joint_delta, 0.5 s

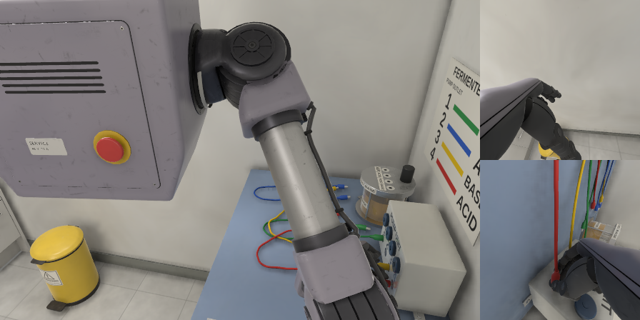R joints -47 21 100 -54 -54 28, 132 -523 54, -26 -84 -47, 94 -12 -31, 10, tips 15 36 124, 22 64 125, 5 58 125, -12 43 56, -28 40 51. L joints 24 -13 105 -25 -89 16, 569 236 288, 7 -3 -100, -92 -38 -5, 96, tips 15 12 123, 26 -105 124, 5 -106 125, -16 -106 122, -40 -102 103. Torso joints 573. Base. Camera -419 -249 713, 86 10 -50, 9 -100 -4

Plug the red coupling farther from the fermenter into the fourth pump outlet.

R533437434359492518497t501502501i499496500m500499501r500497510l501497509 L500499500500500500500 B500500500
